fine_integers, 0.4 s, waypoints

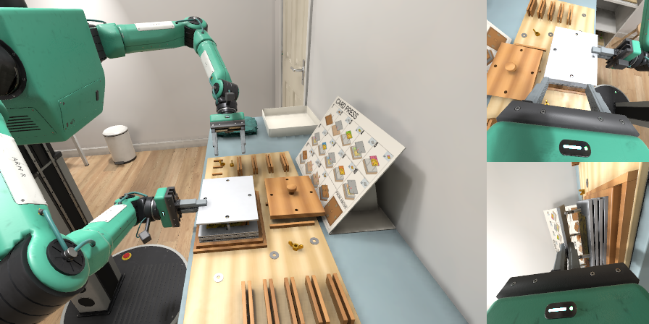R 455 -174 899, 100 0 -1, -1 1 -100, 4. L 538 -13 978, 0 -69 -72, -100 0 0, 75. Base. Camera 575 -731 1360, 0 86 -51, 100 -5 -7
45501,-17406,89905,-12091,12163,-12016,396,53824,-1276,97810,17708,-17725,7142,7544,0,0,0

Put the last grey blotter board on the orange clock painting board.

45503,-17408,89439,-12087,12068,-12112,0,53815,-1293,97805,17709,-17726,7139,7544,-34,-5,-7
